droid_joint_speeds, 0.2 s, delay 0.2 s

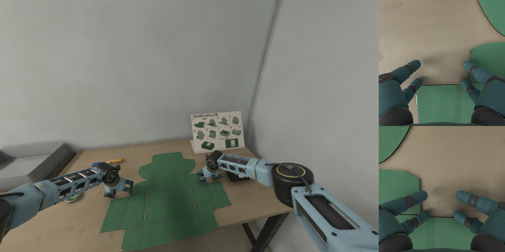R joints 77 29 -104 57 -99 52 -56, 639 -233 2, 29 0 -96, 0 -100 0, 40, tips 19 -28 113, 19 28 112, -19 27 111, -19 -27 111. L joints 87 29 -120 60 -86 47 -57, 637 246 18, 28 0 -96, 0 -100 0, 70, tips 19 43 129, 19 -43 129, -19 -44 129, -19 43 129. Torso joints 710. Base. Head -11 28. Camera 143 -18 639, 87 -18 -47, -20 -98 0

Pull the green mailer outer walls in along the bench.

[0.03, 0.16, -0.04, 0.30, -0.12, 0.01, 0.18, 0.64, 0.000, 0.000, 0.000, 0.000, 0.000, 0.000, 0.000, 0.005, 0.005, 0.000, -0.002, 0.006, 0.08, 0.12, -0.06, 0.29, -0.15, -0.01, 0.21, 0.37, 0.000, 0.000, 0.000, 0.000, 0.000, 0.000, 0.000, 0.000, 0.000, 0.000, 0.000, 0.000, 0.000, 0.000, 0.000, 0.00, 0.00, 0.00]
